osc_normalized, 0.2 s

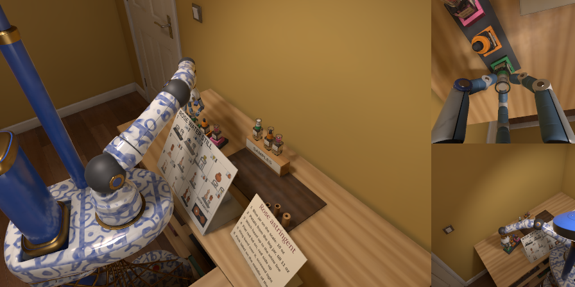R 417 506 118, 0 0 -100, -90 44 -1, 26, tips 0 -21 146, 18 11 146, -18 10 147. Base. Camera 217 -645 978, 19 71 -68, 96 -29 -4

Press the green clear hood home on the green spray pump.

[0.000, 0.000, 0.000, 0.000, 0.000, 0.000, 0.87, 0.000, -0.007, 0.000, -0.010, -0.010, 0.001, -0.002, 0.003, 0.000, 0.000, 0.000, 0.000]
